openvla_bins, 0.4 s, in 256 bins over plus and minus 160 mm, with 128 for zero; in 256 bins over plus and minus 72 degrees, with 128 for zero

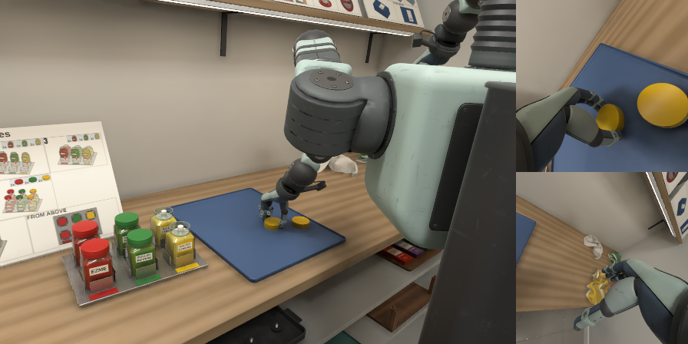R 392 -190 895, -7 94 33, -4 -33 94, 81, tips 13 -10 103, 18 89 104, 3 90 105, -11 90 102. L 44 138 1021, -7 95 32, 65 28 -70, 45, tips 13 -10 104, 20 -68 105, 5 -68 105, -8 -34 53. Base. Camera 485, 7 -94 -33

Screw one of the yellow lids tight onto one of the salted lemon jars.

128 128 128 128 128 128 255 128 128 128 128 128 128 128 128 128 128 128 128 127 128 128 128 128 128 95 128 128 128 128 130 128 128 130 128 128 128 126 128 128 128
